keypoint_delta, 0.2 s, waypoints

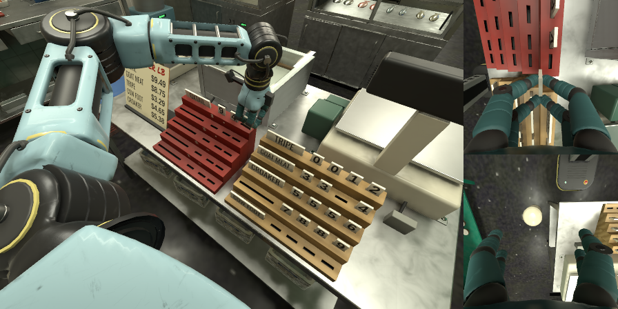R 533 259 -93, 0 100 0, -78 0 63, 112, tips 19 -66 131, 19 66 131, -19 66 131, -19 -66 131. L 55 399 460, -2 99 15, 62 -11 77, 0, tips 19 8 130, 19 -9 131, -19 -6 130, -19 5 131. Base. Head 39 50. Camera 599, 0 77 64, 100 0 0

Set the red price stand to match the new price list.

R500500500 L496513533492501499498500506t500488494i500520489m500517490r500483491 B500499500
